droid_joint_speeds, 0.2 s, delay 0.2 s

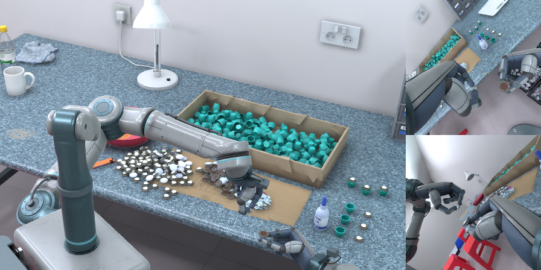R joints 56 38 117 66 9 -94 20, 524 -54 135, -74 67 7, 67 74 5, 0, tips 21 39 122, 21 54 121, 6 30 92, -9 26 81, -17 28 72. L joints 118 26 77 100 55 103 -123, 527 11 182, -16 -4 -99, -94 -30 16, 0, tips 18 -34 105, 19 -56 104, 7 -33 73, -8 -29 66, -17 -31 58. Torso joints 683. Camera -365 -839 1186, 55 64 -53, 77 -64 2

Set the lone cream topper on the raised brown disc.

[0.00, 0.00, 0.00, 0.00, 0.00, 0.00, 0.00, 1.00, 0.000, 0.000, 0.000, 0.000, 0.000, 0.000, 0.000, 0.000, 0.000, 0.000, 0.000, 0.000, 0.000, 0.000, 0.000, -0.07, -0.28, 0.00, -0.18, 0.02, 0.00, 0.09, 1.00, 0.000, 0.000, 0.000, 0.000, 0.000, 0.000, 0.000, 0.000, 0.000, 0.000, 0.000, 0.000, 0.000, 0.000, 0.000, 0.000]
